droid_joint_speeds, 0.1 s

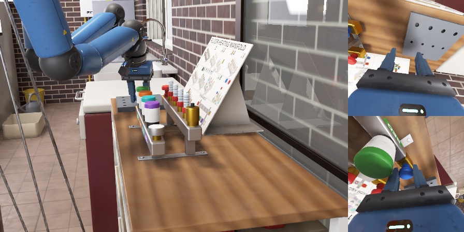R joints -52 14 92 5 -91 -17, 373 185 990, 9 24 -97, -94 35 0, 37. L joints 35 -8 127 9 -107 -32, 370 379 1043, 26 -1 -97, 0 100 0, 52. Torso joints 834. Base. Camera 245 -1114 1261, 17 95 -25, 98 -19 -2

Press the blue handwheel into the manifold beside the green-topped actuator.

[0.00, 0.02, -0.03, 0.00, 0.01, 0.00, 0.48, 0.00, 0.01, -0.02, 0.00, 0.00, 0.00, 0.45, 0.000, 0.000, 0.000, 0.00]
